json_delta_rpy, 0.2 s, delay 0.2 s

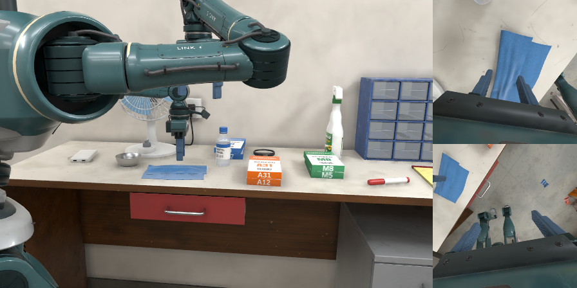R 380 -172 395, 0 0 -100, 0 -100 0, 110. L 548 92 162, 0 -1 -100, -73 -68 1, 52. Base. Camera -247 -827 469, 71 67 -22, 69 -72 1

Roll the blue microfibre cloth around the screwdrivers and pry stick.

{"left": {"position": {"x": 5.8, "y": 4.6, "z": -4.6}, "grip": 0.11}}
